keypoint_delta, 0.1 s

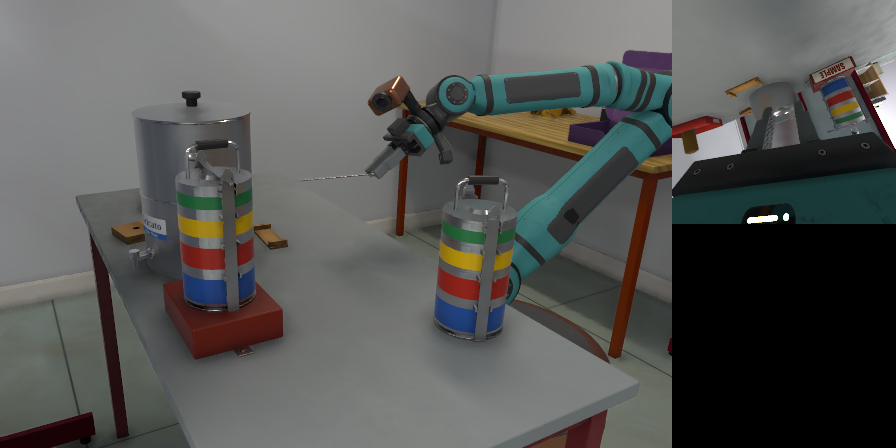R 87 315 1180, -70 61 -39, 37 -16 -92, 29. Camera 481, 1 34 94, 100 -2 0

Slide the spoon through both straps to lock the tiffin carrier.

R511491515516497458521500483
